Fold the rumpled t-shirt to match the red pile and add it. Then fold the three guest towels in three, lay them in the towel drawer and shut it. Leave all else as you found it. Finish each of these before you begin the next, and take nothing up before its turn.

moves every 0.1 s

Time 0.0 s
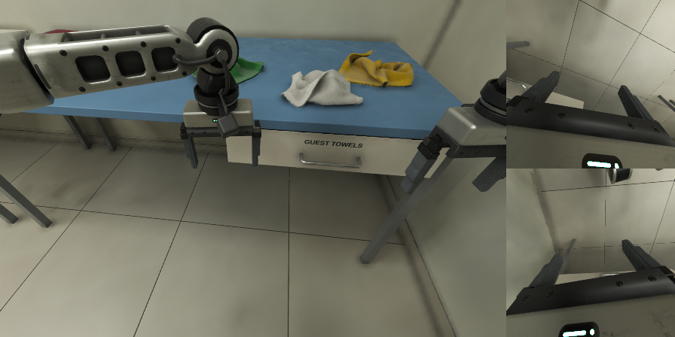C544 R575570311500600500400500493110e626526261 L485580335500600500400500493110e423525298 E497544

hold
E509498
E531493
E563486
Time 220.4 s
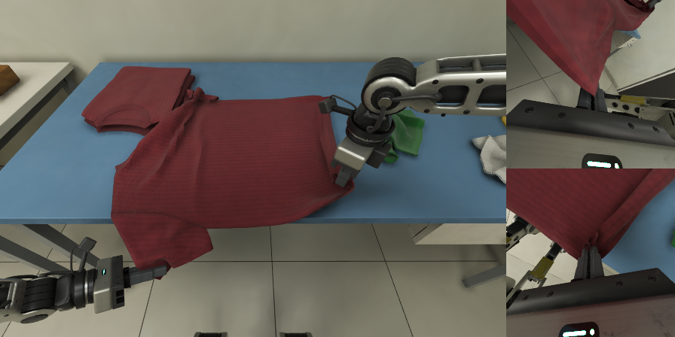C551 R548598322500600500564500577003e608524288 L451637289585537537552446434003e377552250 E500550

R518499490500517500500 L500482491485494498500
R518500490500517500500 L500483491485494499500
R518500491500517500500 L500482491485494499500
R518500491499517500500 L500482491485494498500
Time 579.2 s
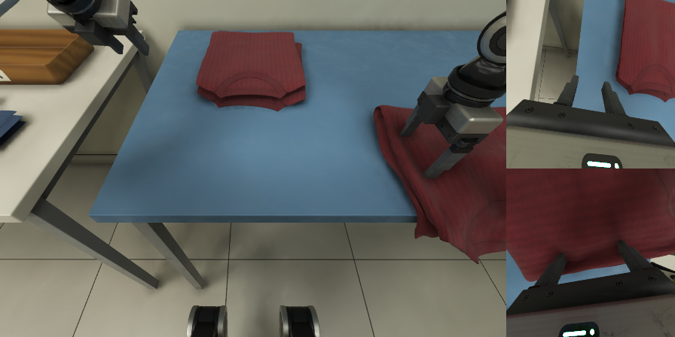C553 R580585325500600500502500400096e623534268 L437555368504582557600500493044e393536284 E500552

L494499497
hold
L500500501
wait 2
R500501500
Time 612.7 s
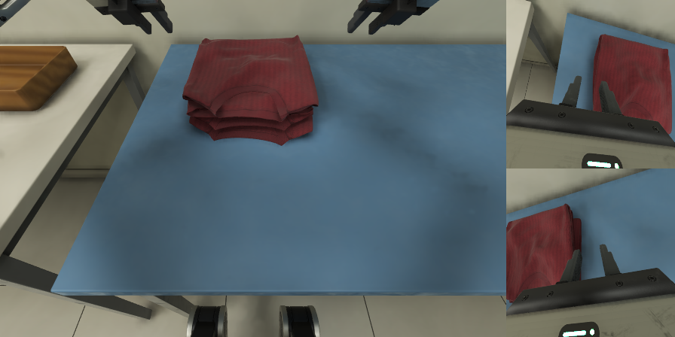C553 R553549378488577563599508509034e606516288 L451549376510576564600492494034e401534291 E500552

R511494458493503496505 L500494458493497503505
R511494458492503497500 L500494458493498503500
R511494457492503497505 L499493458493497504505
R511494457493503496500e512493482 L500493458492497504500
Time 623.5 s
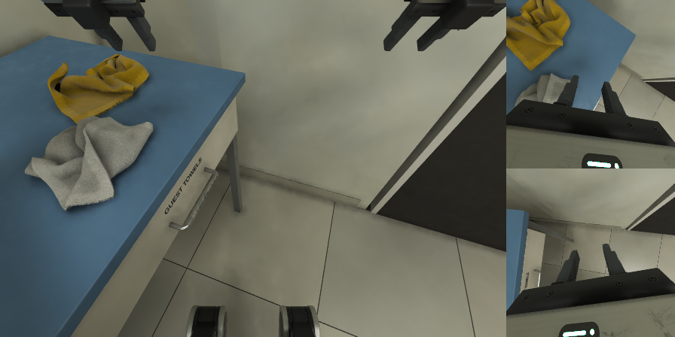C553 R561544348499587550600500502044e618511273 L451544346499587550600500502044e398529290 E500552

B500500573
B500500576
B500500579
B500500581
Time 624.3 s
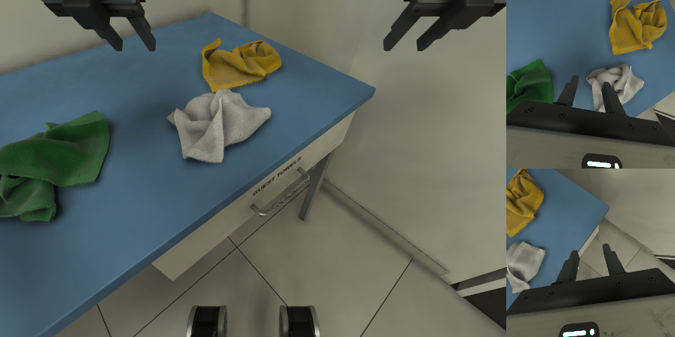C553 R561544348499587550600500502044e618511272 L451544346499587550600500502044e398529290 E500552

B500500580
B500500579
B500500577
B500500574
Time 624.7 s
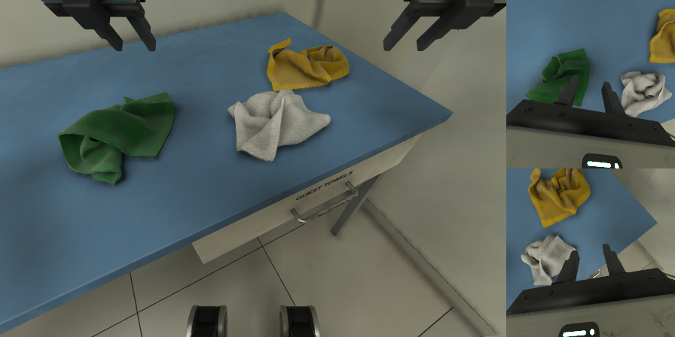C553 R561544348499587550600500502044e618511273 L451544346499587550600500502044e398529290 E500552

B500500571
B500500568
B500500563
B500500558
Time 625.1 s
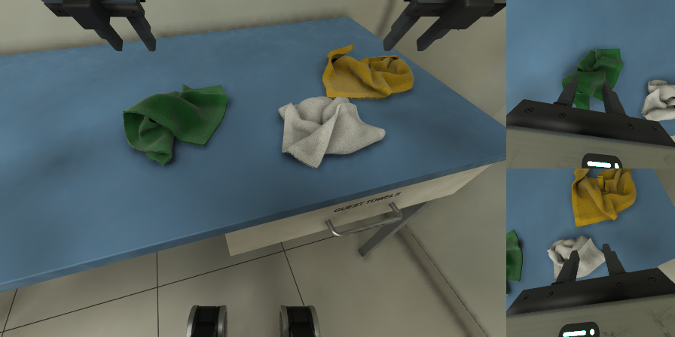C553 R561544348499587550600500502044e617511273 L451544346499587550600500502044e398529289 E500552

B500500553
B500500548
R501500500 L501500500 B500500542
B500500536
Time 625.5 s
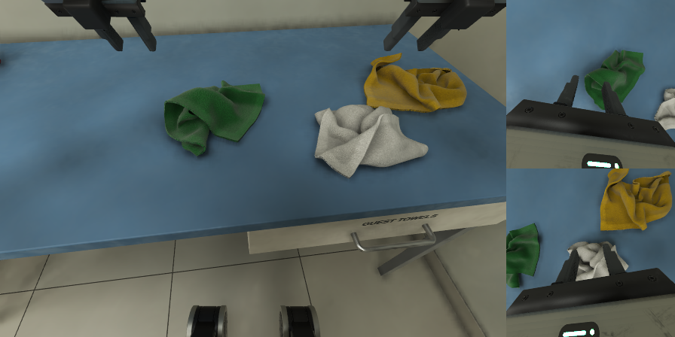C553 R561544348499587550600500502044e617511274 L451544346499587550600500502044e397529288 E500552

B500500530
B500500524
R501500499 B500500517
R501500499500501500500 L501500501 B500500510
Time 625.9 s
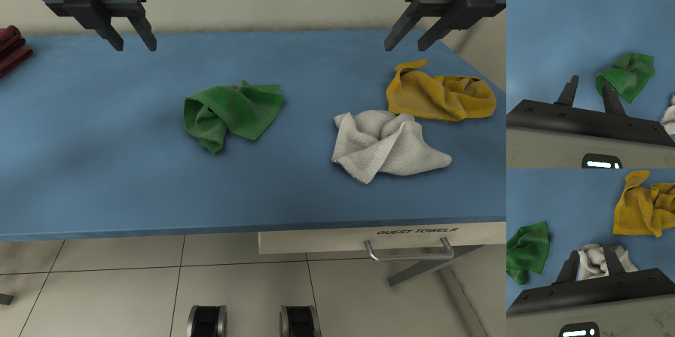C553 R562544348499587550600500502044e617511275 L451544346499587550600500502044e396529287 E500552

hold
R500500500
hold
hold
R499500501 L500500500500499500500
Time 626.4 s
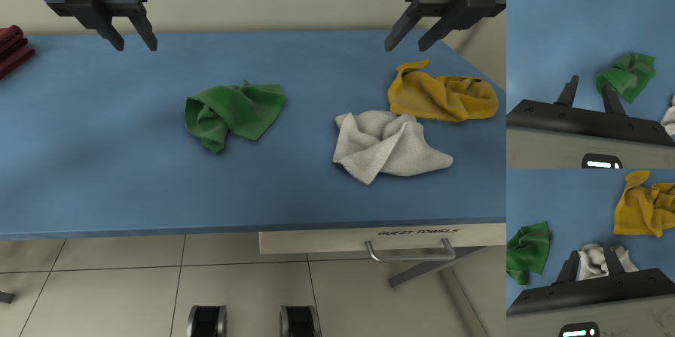C553 R562544348499587550600500501044e616511276 L452544347499587550600500502044e396529287 E500552

R495502504499500500500 L503502499498494498500
R491504508499500500497 L507503498496488497500e508495506
R489505509499499500500e496498506 L508504499495485496500e509489507
R489504509499499500500e490499512 L508504498495485496497e508487506
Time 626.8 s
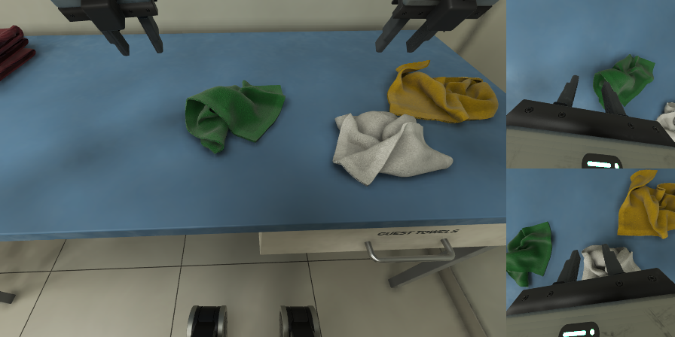C553 R558546351499587549600500502041e614511279 L454545346495589545598496517044e399527290 E500552

R488503510498500500500 L508504498496485496500e508487505
R489504510498500500500 L508504498496485496500e507487504
R489505509 L509504497495485496500e509488505
R489505509499499500500 L509503497495485496500e508488504
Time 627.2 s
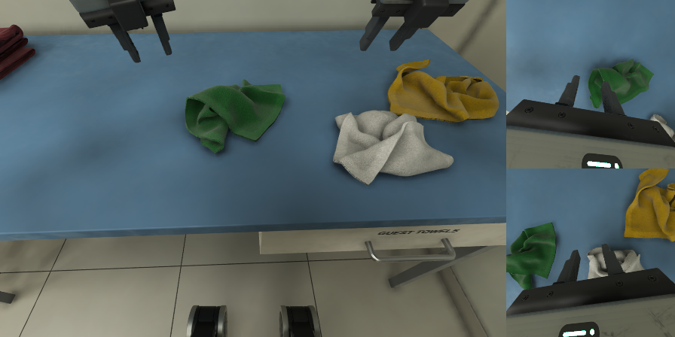C553 R553547355499589546600500502041e609510284 L458547345492592537591492540041e403521292 E500552

R489504509 L508504498495485496500e509488504
R489504509499500500497 L508504498495485496500e509489504
R488504510498500500500 L509503498496485496497e509492504
R488504510 L509504498496485496500e509493504
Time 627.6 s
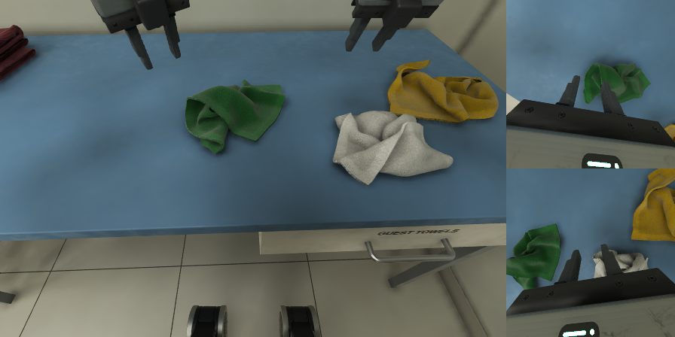C553 R548549359499590544600500503038e603510289 L461549344490595528579490561038e407516294 E500552

R489504509499499500500 L509504498495486496500e509495504
R490504509499499500500 L508503497495486496500e509495504
R489505509498499500500 L508504497496485496500e509496504
R488504509 L509503498496485496500
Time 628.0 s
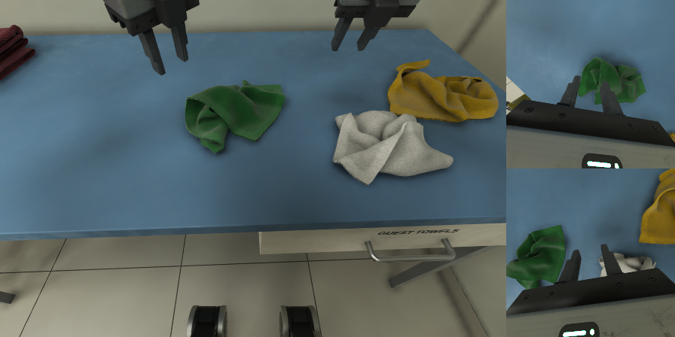C553 R543551363498591542600500504038e598510293 L465550343490598519562491578038e411514296 E500552

R489504510499500500497 L510503498495485496500
R489504510499500500500 L509504498495485496497e509498504
R489504509499499500500 L509504498496486496500e507498503
R489504509499499500500 L509503497496486496500e508500504
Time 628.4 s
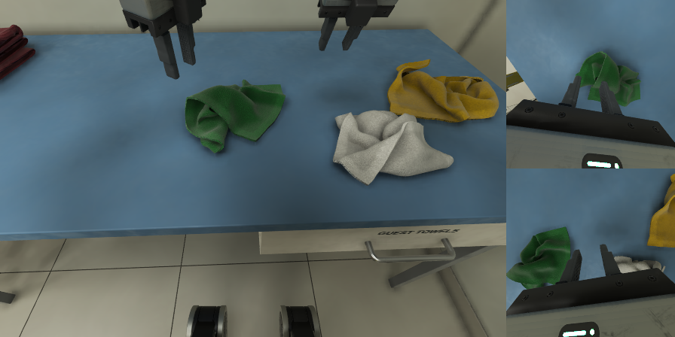C553 R538553367498592540600500505035e592511297 L469552342493599511542493591035e415514298 E500552

R489505510499500500500 L510504497495485496500e508502504
R489505510498500500500 L510504498495485496500
R489504509 L509503498496485496500
R489504508499500500500 L509503498496485496500
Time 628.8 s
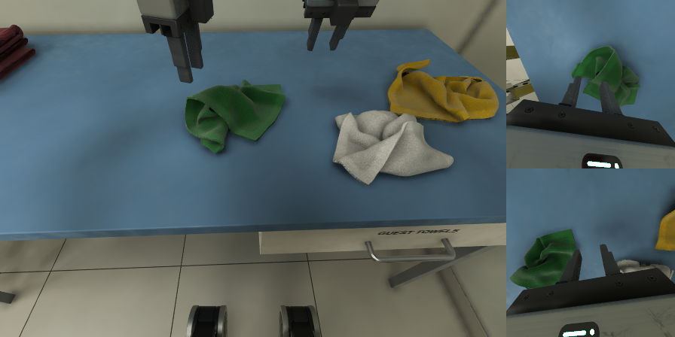C553 R533555372498593538600500505035e585512301 L474553341498600502519498598035e418515299 E500552

R490505507 L510505499498486496500
R490507506499499500500 L509506500501486496500
R491507505 L508506500502485496500
R491506505 L508506500502485496500
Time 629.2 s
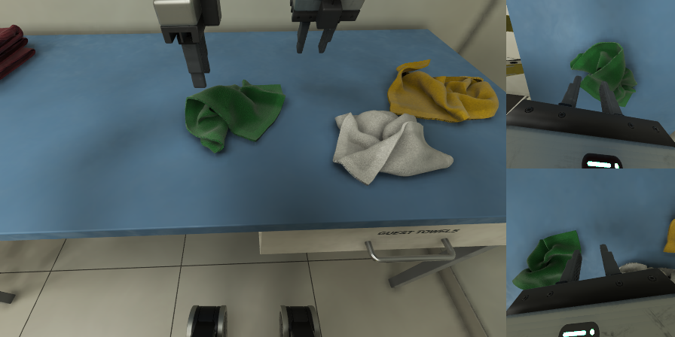C553 R528558374498593536600500506035e580513303 L478556341504600502496498600035e418517300 E500552

R491507505499500500500 L509506500502486496500
R492508505 L509505500502486496500
R491507505 L508505500503485496500
R491507505500500500500 L508506500503485496500e497500499
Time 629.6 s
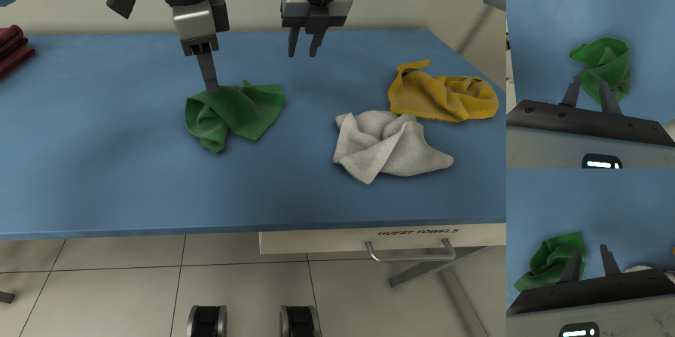C553 R524561376498594535600500506035e575515305 L482558341508599508474495596035e417519300 E500552

R491507505 L509506500502486496500
R492507505499500500500 L509505500502486496500
R492507505 L508506500502485496500
R491507505499500500500 L508506500502485496500
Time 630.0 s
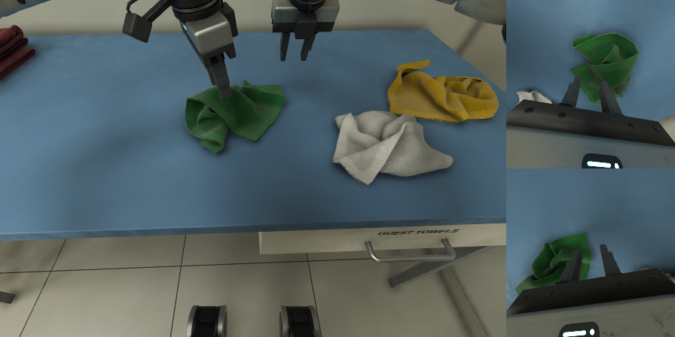C553 R521564379498594534600500506035e570517306 L486561341512598513452494588035e417520300 E500552

R491507505 L508506500502486496500
R491507505 L508506500502486496500
R491507505499500500500 L508506500502485496500
R491507506 L508505500502485496500
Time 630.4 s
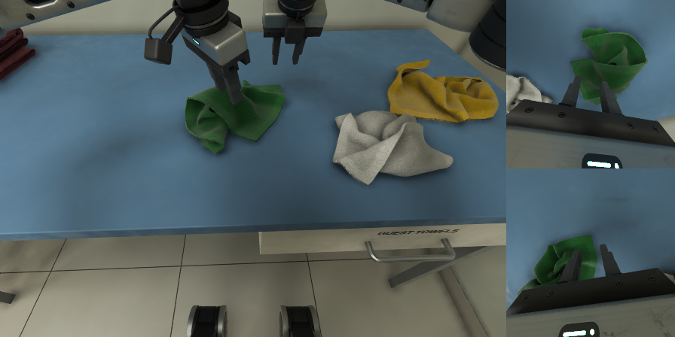C553 R517567381498594533600500506035e564519307 L489564342514597520433495574035e417521300 E500552

R491507505 L508505500502486496500
R491507505 L508506500502486496500
R492507505499500500500 L508506500502485496500e503499501
R491507505 L508505501502485496500
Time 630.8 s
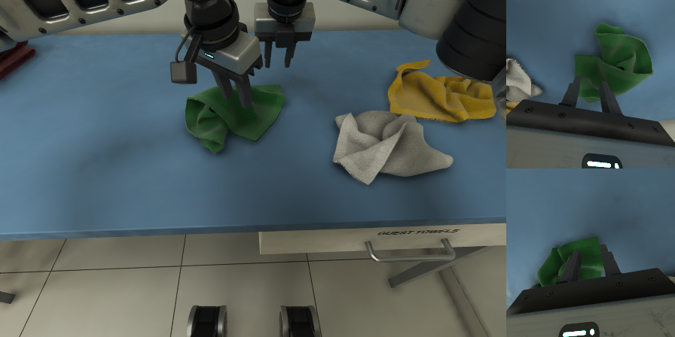C553 R513570383498595532600500506035e557521308 L492566342515596525420497559035e418522300 E500552

R491507505 L508505501502486497500
R492508505499500500500 L507508500502487497500
R496510503 L504514500501492498500
R498512501 L501521500500497499500
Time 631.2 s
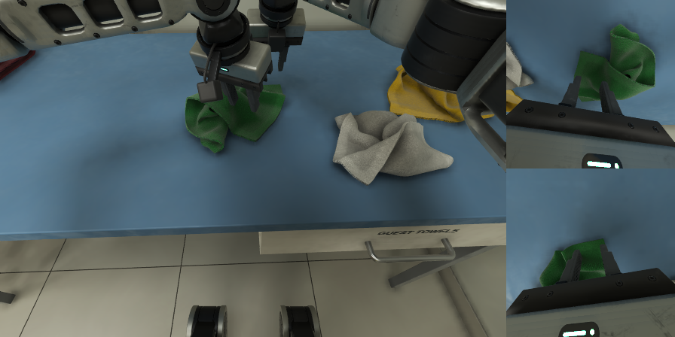C553 R509574385498595530600500506035e550524308 L496570342514594531409500541035e420524301 E500552

R500514501 L500525500
R500514500 L500524500
R500508500 L500514500
hold
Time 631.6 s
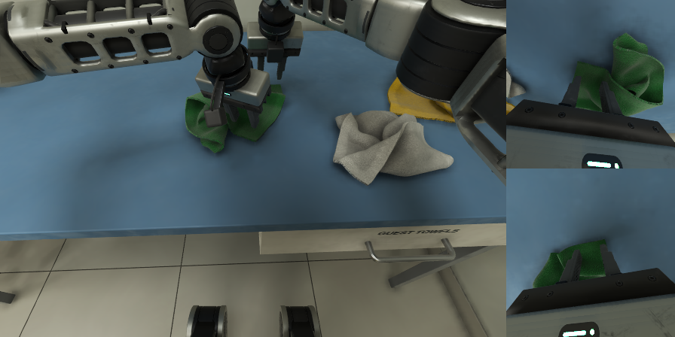C553 R509579385498595530600500506035e550526308 L496579342514594531408500540035e420528301 E500552

L500500499
hold
R500502500 L500502500
R500511500 L500511502
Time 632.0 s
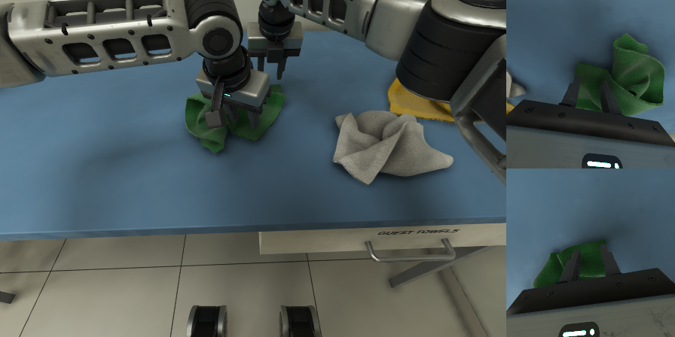C553 R509580385498595531600500506035e550527308 L496580342514594531409500540035e420529301 E500552

R500520500e501507501 L500520503
R500517500 L500517502
R500509500 L500509500
R500506500 L500505500
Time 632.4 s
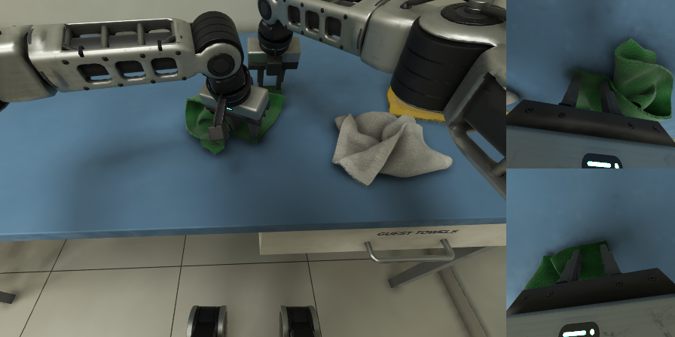C553 R509587385498595530600500506035e550530308 L496587343514594531409500540035e420532302 E500552

R500505500 L500505500
R500503500500500500497 L500503500500500500497
R501501500500500500508 L500502500500500500496
R500501500500500500490
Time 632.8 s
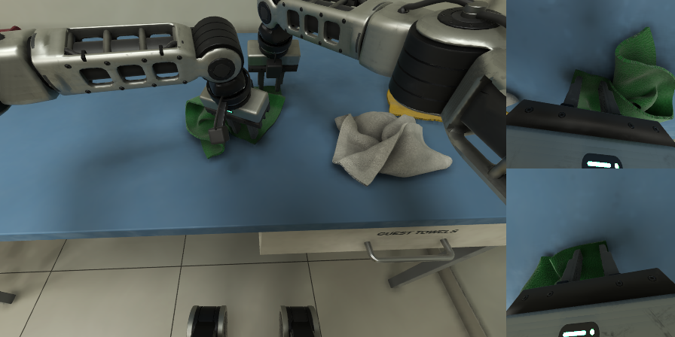C553 R509588385498595531600500506033e550531308 L496588343514594531409500541031e420533302 E500552

L500501500500500500503
R500502500500500500505
hold
hold
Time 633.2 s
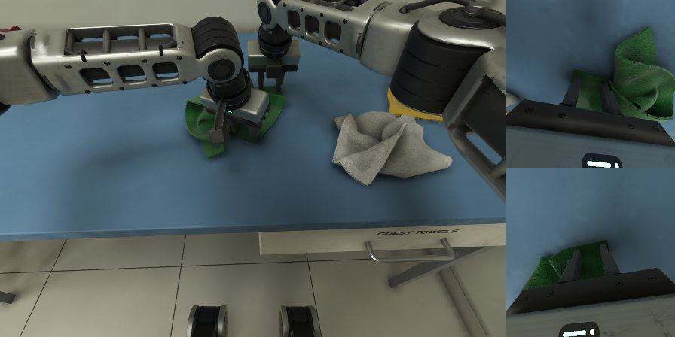C552 R509588385498595531600500506034e550531308 L496588343514594531409500541034e420533302 E500552

hold
R500501500500500500493 L500501500500500500493
hold
hold
hold
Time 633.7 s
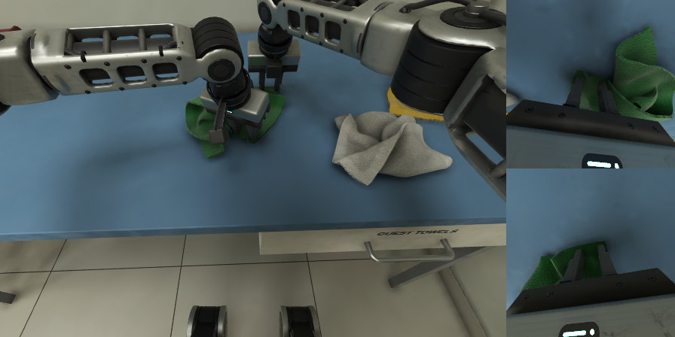C553 R509588385498595531600500506027e550531308 L496588343514594532409500541027e420533301 E500552

R500501500500500500493 L500501500500500500493
hold
hold
hold
R500502501500500500494 L500502500499500500494
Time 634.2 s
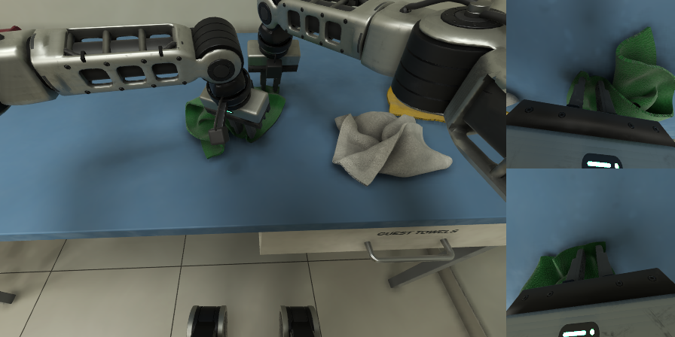C553 R509588385498595531600500506021e550530308 L496588343514594532409500541020e420533301 E500552

hold
R500501500
hold
R500502500499500500494 L500501500500500500494
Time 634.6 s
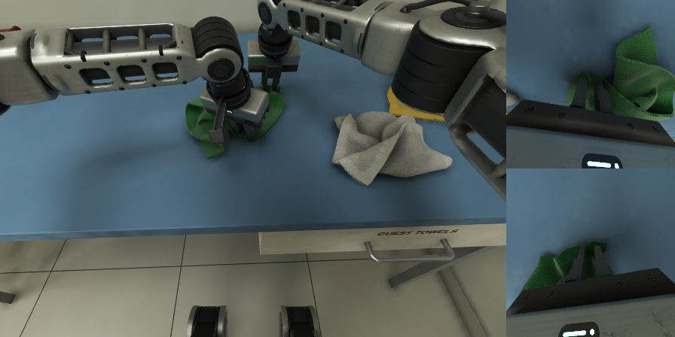C553 R509588385498595531600500506015e550531308 L496588343514594531409500540015e420533302 E500552

hold
hold
R500501500
R500501500500500500497 L500501501500500500497
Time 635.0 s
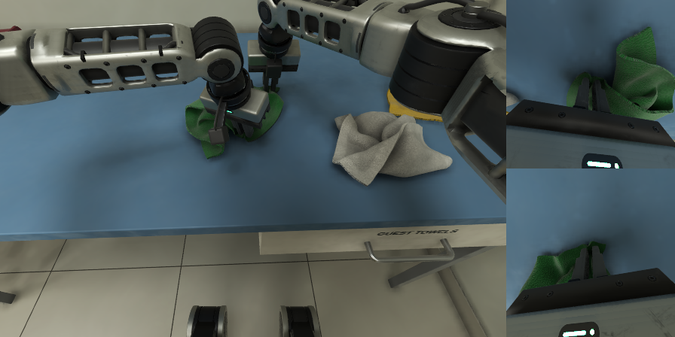C552 R509588385498595531600500506008e550531308 L496588343514594531409500540008e420533302 E500552

hold
R500501501
R500500501 L500500500
R500500500
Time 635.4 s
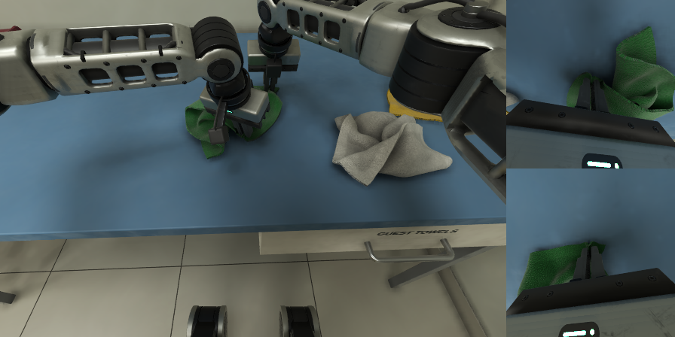C553 R509588385498595531600500506005e550531308 L496588343514594531409500541005e420533301 E500552

R500500500500500500490 L500500500500500500490
hold
hold
R501494500 L500494501
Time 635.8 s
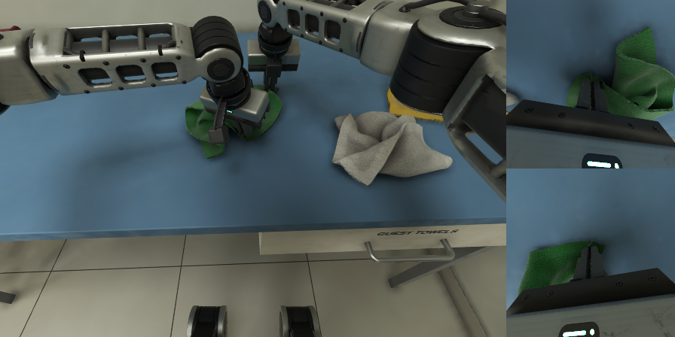C553 R509588385498595531600500506004e550530308 L496588342514594531409500540004e420533301 E500552

R500488500 L500488501
R500485500 L500485500
R500487500 L500486500
R500492500 L500492500
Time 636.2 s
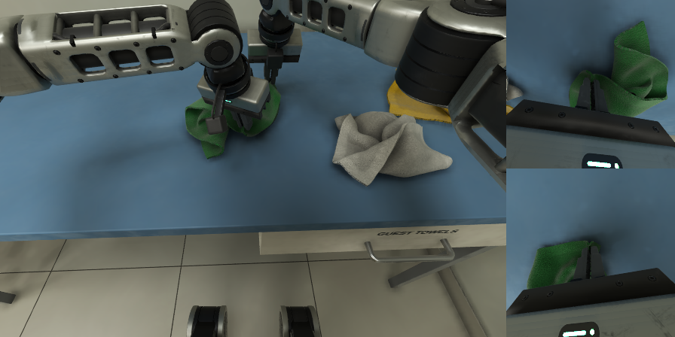C553 R509582385498595531600500506004e550528308 L496582343514594531409500541004e420530301 E500552

R500497500
hold
hold
R500494497500507502500 L495493498499502503500
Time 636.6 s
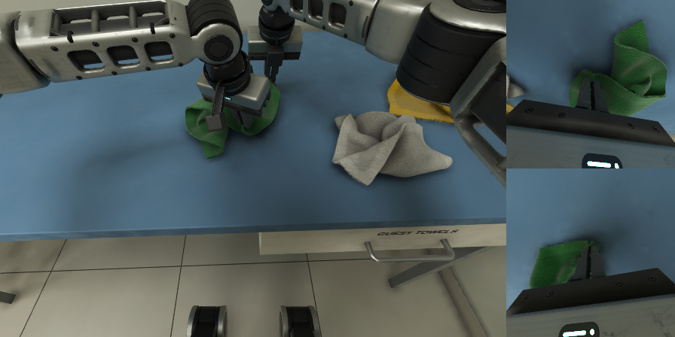C553 R509581385498595531600501504004e550527308 L495581342514594531409500541004e420530301 E500552

R499488494499513503500e505497499 L490487497499504505500e497487499
R500485494499515504500e504489499 L488485497499505505500
R500486494499515504500 L487487497498505505500
R500485494499515505500 L487486497498504506500
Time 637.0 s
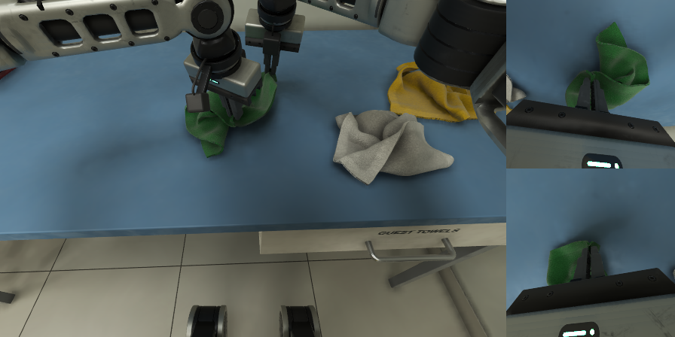C553 R509574382499595530598507482004e553522308 L490574341508596528412494547004e418525301 E500552

R500486494498515505500 L488485497499504506500
R500486494498515504500 L489486497499505505500
R499486494499515504500 L488486496499505505500
R500486493499515504500 L488486497499504506500
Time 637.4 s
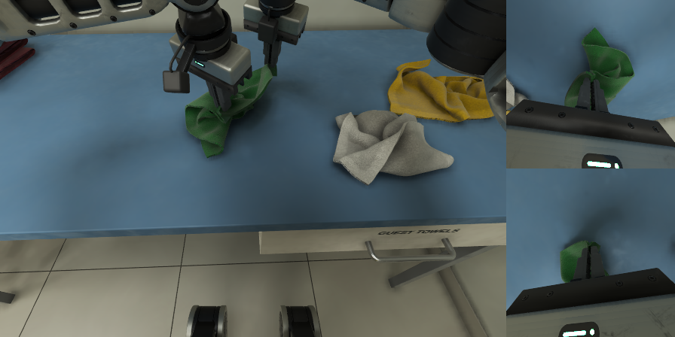C553 R509567379499596528590513459004e554519308 L485567339502596526417488554004e416520299 E500552

R501486493499515504500 L488486497499504506500
R500485494499515504500 L488486497498505505500
R498486493499514505500 L487485497499505505500
R495485491501513507500 L483485500501507507500
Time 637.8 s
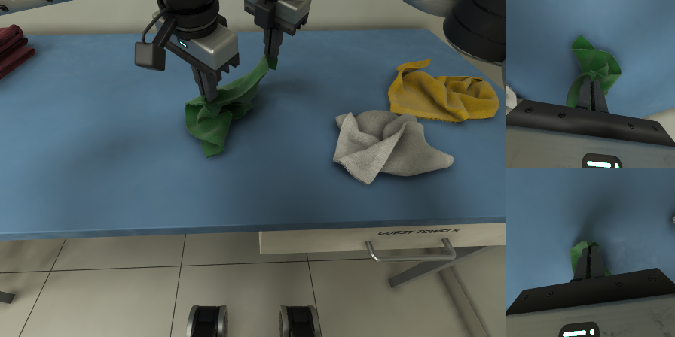C553 R509561376498596527578518440004e556516307 L479561338496597525422482560004e415516298 E500552

R492483489502511508500 L478483503503510508500
R489482488503511509500e514488497 L475482504503511508500e487487491
R488482488503511509500 L474482504504511509500
R489482488503510509500 L475483504504511509500
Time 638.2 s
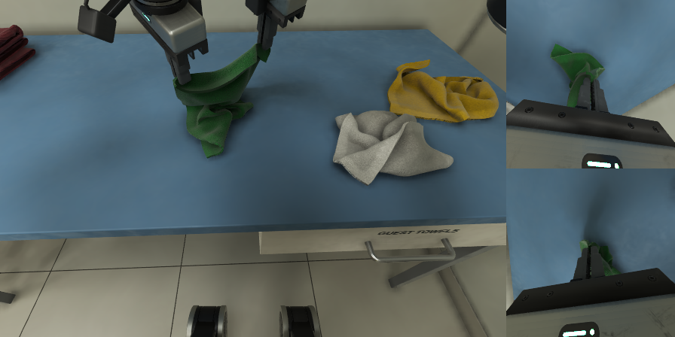C553 R504553371490594533564531429004e563511306 L468553339489594531436469571004e409512294 E500552

R490482489503510509500 L475483504504511509500
R490483488503511509500 L476482504504511509500
R489482488503511509500 L476482504504511509500
R489482489503511509500 L475482505504511509500
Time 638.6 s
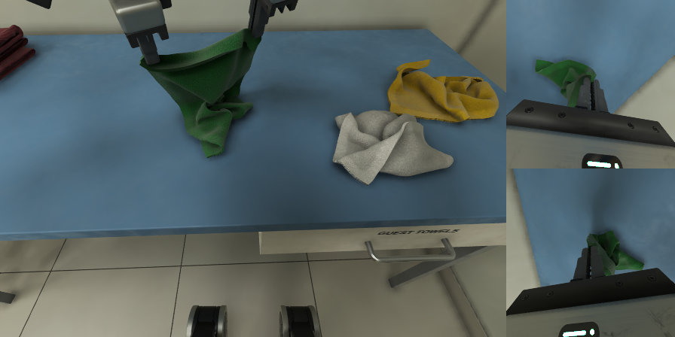C553 R499545365483590539546542422004e567508305 L457545341482590539454457578004e404509289 E500552

R489483489503511509500 L475483505504511508500
R487484489506510508500 L476484506506511505500
R483486490508508505500 L477486507509511502500
R481487491509508504500e494487496 L477487508511511501500
